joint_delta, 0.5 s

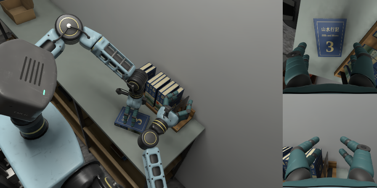R joints 19 42 -44 128 141 52 -17, 552 -133 1051, 99 12 9, 12 -99 0, 50, tips 19 -33 131, 19 33 131, -19 33 131, -19 -33 131. L joints 116 10 -128 95 -63 58 94, 445 25 896, -1 1 -100, 90 43 0, 112, tips 19 66 131, 19 -66 131, -19 -66 131, -19 66 131. Torso joints 675. Base. Camera 34 -370 1748, 47 41 -78, 72 -69 7

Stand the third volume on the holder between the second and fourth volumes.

R500499499499498500501501t500499500i500501500m500500500r500499500 L413430481405475464501499t500499500i500500500m500500500r500500500 B500500500
